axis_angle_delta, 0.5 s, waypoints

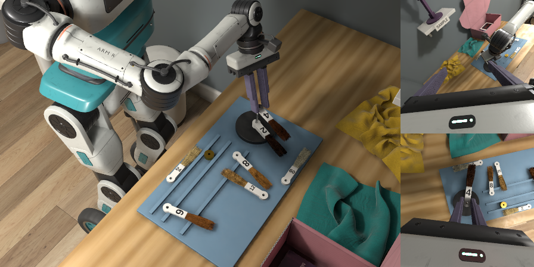R 491 37 113, 31 -18 -93, -51 -86 0, 22. L 438 252 387, 62 -51 -60, -73 -65 -21, 128. Camera 728 -759 1041, -29 54 -79, 89 46 0

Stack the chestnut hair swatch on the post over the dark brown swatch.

right position: -0.1 0.1 -0.6; gripper: 0.0
left position: 0.0 0.0 0.0; rotation: 0.06 0.02 1.00 0.1
